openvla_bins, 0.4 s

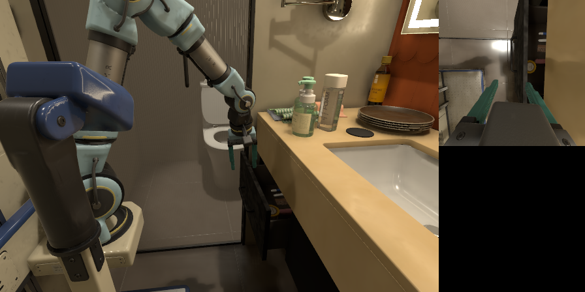R 82 64 782, 10 81 58, 99 -10 -4, 60. Camera 1117, -1 -91 -42

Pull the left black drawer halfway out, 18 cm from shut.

170 177 154 138 114 115 176
